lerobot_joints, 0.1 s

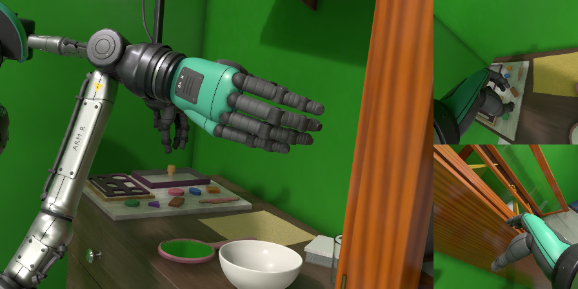R joints 28 25 6 144 -14 -94 109, 487 -360 1190, 98 5 -18, 4 -100 -3, 96, tips 15 -12 123, 21 106 124, 4 106 125, -13 107 122, -28 104 102. L joints 57 88 -51 128 49 -87 100, 449 398 953, 12 -5 -99, -54 -84 -2, 35, tips 15 -22 124, 24 -72 125, 7 -72 125, -10 -40 66, -21 -39 60. Torso joints 239. Base. Camera 260 -1123 1312, 18 96 -22, 98 -16 10
{"right_j1.pos": 27.6, "right_j2.pos": 25.3, "right_j3.pos": 6.4, "right_j4.pos": 143.8, "right_j5.pos": -14.1, "right_j6.pos": -94.3, "right_j7.pos": 108.6, "right_grip.pos": 100, "right_thumb_x.pos": 14.9, "right_thumb_y.pos": -12.0, "right_thumb_z.pos": 123.1, "right_index_x.pos": 21.1, "right_index_y.pos": 105.7, "right_index_z.pos": 124.2, "right_middle_x.pos": 3.9, "right_middle_y.pos": 106.3, "right_middle_z.pos": 125.3, "right_ring_x.pos": -12.6, "right_ring_y.pos": 106.7, "right_ring_z.pos": 121.6, "right_little_x.pos": -28.1, "right_little_y.pos": 104.4, "right_little_z.pos": 102.2, "left_j1.pos": 56.5, "left_j2.pos": 88.3, "left_j3.pos": -51.4, "left_j4.pos": 127.9, "left_j5.pos": 48.7, "left_j6.pos": -87.5, "left_j7.pos": 100.5, "left_grip.pos": 36, "left_thumb_x.pos": 14.9, "left_thumb_y.pos": -22.2, "left_thumb_z.pos": 124.5, "left_index_x.pos": 23.8, "left_index_y.pos": -71.7, "left_index_z.pos": 125.4, "left_middle_x.pos": 6.7, "left_middle_y.pos": -71.8, "left_middle_z.pos": 125.3, "left_ring_x.pos": -10.1, "left_ring_y.pos": -40.0, "left_ring_z.pos": 65.6, "left_little_x.pos": -21.4, "left_little_y.pos": -38.8, "left_little_z.pos": 59.6, "t1.pos": 239.0, "forward.pos": 0.0, "left.pos": 0.0, "turn_left.pos": 0.0}

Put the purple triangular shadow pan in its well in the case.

{"right_j1.pos": 27.6, "right_j2.pos": 25.3, "right_j3.pos": 6.4, "right_j4.pos": 143.8, "right_j5.pos": -14.1, "right_j6.pos": -94.3, "right_j7.pos": 108.6, "right_grip.pos": 100, "right_thumb_x.pos": 14.9, "right_thumb_y.pos": -12.0, "right_thumb_z.pos": 123.1, "right_index_x.pos": 21.1, "right_index_y.pos": 105.6, "right_index_z.pos": 124.3, "right_middle_x.pos": 3.9, "right_middle_y.pos": 106.3, "right_middle_z.pos": 125.3, "right_ring_x.pos": -12.6, "right_ring_y.pos": 106.7, "right_ring_z.pos": 121.6, "right_little_x.pos": -28.2, "right_little_y.pos": 104.3, "right_little_z.pos": 102.2, "left_j1.pos": 55.0, "left_j2.pos": 88.1, "left_j3.pos": -52.5, "left_j4.pos": 125.2, "left_j5.pos": 49.1, "left_j6.pos": -90.0, "left_j7.pos": 98.6, "left_grip.pos": 36, "left_thumb_x.pos": 15.1, "left_thumb_y.pos": -22.8, "left_thumb_z.pos": 124.5, "left_index_x.pos": 23.8, "left_index_y.pos": -72.1, "left_index_z.pos": 125.3, "left_middle_x.pos": 6.8, "left_middle_y.pos": -72.0, "left_middle_z.pos": 125.3, "left_ring_x.pos": -10.1, "left_ring_y.pos": -40.1, "left_ring_z.pos": 65.9, "left_little_x.pos": -20.7, "left_little_y.pos": -38.8, "left_little_z.pos": 60.1, "t1.pos": 239.0, "forward.pos": 0.0, "left.pos": -0.1, "turn_left.pos": 0.0}
